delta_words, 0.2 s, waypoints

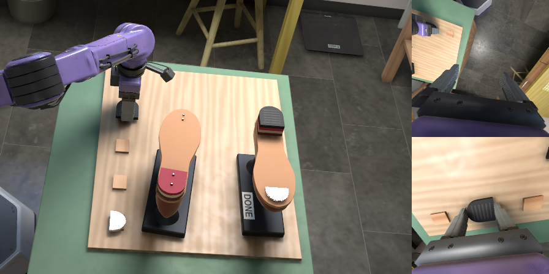R -16 1219 1180, 0 100 0, 3 0 -100, 59. L -9 896 1480, 0 100 0, -16 0 99, 94. Base. Camera 1250, 11 74 67, 99 -14 0

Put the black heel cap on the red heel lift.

R up 5 tipaway 0 close 13 L right 0 B500500500
